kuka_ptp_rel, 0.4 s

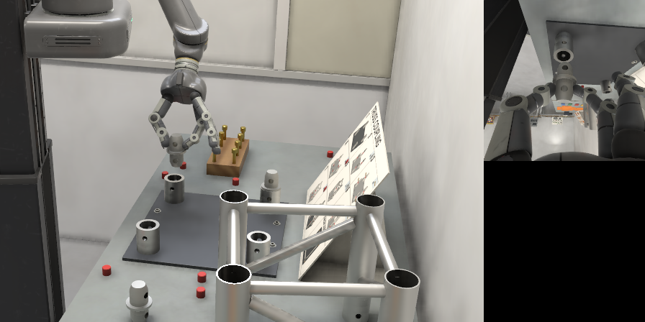R joints -83 70 -39 133 37 37 9, 270 39 165, -14 -60 -79, 97 -24 1, 27, tips 0 -26 175, 30 95 177, 0 24 177, -30 95 177. Torso joints 983. Base. Camera 237 -1446 775, 12 91 -41, 99 -11 4

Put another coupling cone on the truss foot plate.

PTP_REL {A1 2.05, A2 2.18, A3 2.69, A4 -1.14, A5 2.55, A6 -2.15, A7 0.02}
GRIP(12.2)
